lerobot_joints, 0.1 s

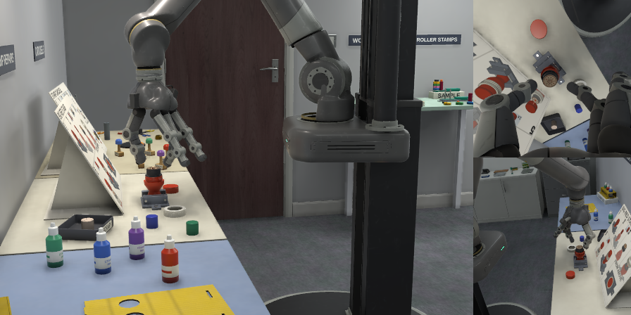R joints 20 27 53 115 -42 60 -118, 486 195 114, -2 2 -100, -85 53 3, 57, tips 0 -41 175, 30 114 166, 0 39 178, -30 111 168. Torso joints 580. Camera 297 1642 399, 0 -98 -20, -100 0 -1
{"j1.pos": 20.3, "j2.pos": 27.1, "j3.pos": 52.8, "j4.pos": 114.8, "j5.pos": -41.8, "j6.pos": 60.4, "j7.pos": -118.2, "grip.pos": 38, "thumb_x.pos": 0.0, "thumb_y.pos": -41.3, "thumb_z.pos": 175.5, "index_x.pos": 30.3, "index_y.pos": 113.9, "index_z.pos": 166.1, "middle_x.pos": 0.0, "middle_y.pos": 39.4, "middle_z.pos": 177.8, "ring_x.pos": -30.3, "ring_y.pos": 111.0, "ring_z.pos": 167.9, "t1.pos": 579.8}

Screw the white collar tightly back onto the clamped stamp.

{"j1.pos": 18.2, "j2.pos": 26.5, "j3.pos": 54.0, "j4.pos": 114.6, "j5.pos": -41.7, "j6.pos": 61.6, "j7.pos": -118.2, "grip.pos": 40, "thumb_x.pos": 0.0, "thumb_y.pos": -43.7, "thumb_z.pos": 175.4, "index_x.pos": 30.3, "index_y.pos": 119.8, "index_z.pos": 161.0, "middle_x.pos": 0.0, "middle_y.pos": 41.1, "middle_z.pos": 177.7, "ring_x.pos": -30.3, "ring_y.pos": 122.0, "ring_z.pos": 159.3, "t1.pos": 579.6}
